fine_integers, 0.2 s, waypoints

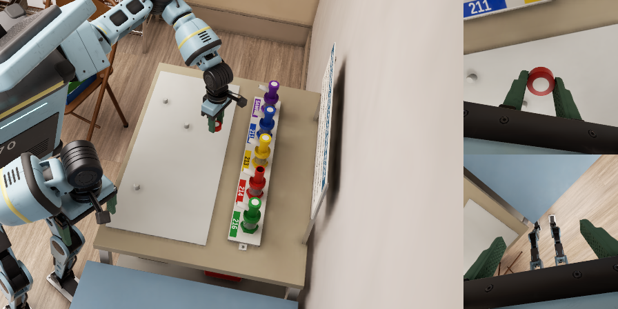R 495 -62 426, 0 0 -100, 0 -100 0, 110. L 293 588 115, 6 1 -100, 18 -98 0, 37. Base. Camera 1117 -453 1534, -38 53 -76, 73 68 11
49471,-6198,42586,-31413,-2,-5,11000,29301,58830,11536,-31193,-2765,-1024,3660,0,0,0

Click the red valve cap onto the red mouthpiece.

49569,-6173,42582,-31420,16,-17,11000,35635,57896,13536,-31196,-2780,-1516,2560,-20,6,4
